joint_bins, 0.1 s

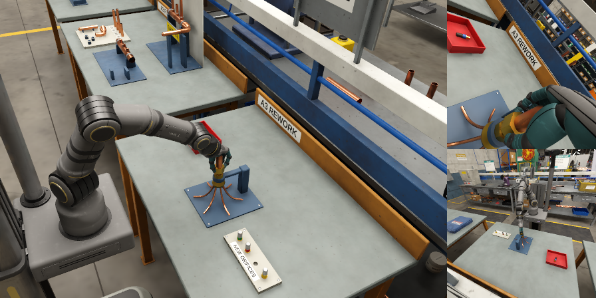R joints 59 23 59 117 -11 17 -18, 501 7 159, -1 0 -100, 94 33 -1, 26, tips 12 19 104, 21 58 105, 5 58 105. Torso joints 555. Base. Camera 54 -862 1024, 37 69 -63, 89 -45 3

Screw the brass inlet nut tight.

82 120 85 131 99 127 185 38 128 128 128 128 128 128 128 128 128 128 128 128 128
